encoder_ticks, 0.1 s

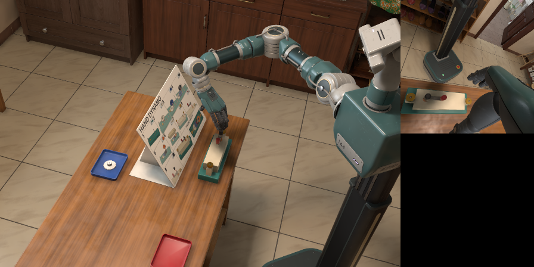R joints 16 85 -24 92 112 -98 -112, 345 -447 245, -1 -13 -99, -46 88 -11, 96, tips 15 -12 123, 21 106 124, 4 106 125, -13 107 122, -28 104 102. Torso joints 805. Base. Camera 969 752 1481, -31 -64 -70, -92 38 6
2234,3013,1778,3090,3317,930,774,96,15,-12,123,21,106,124,4,106,125,-13,107,122,-28,104,102,805,0,0,2048

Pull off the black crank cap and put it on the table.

2273,3018,1699,3070,3323,929,684,96,15,-12,123,21,106,124,4,106,125,-13,107,122,-28,104,102,805,0,0,2048
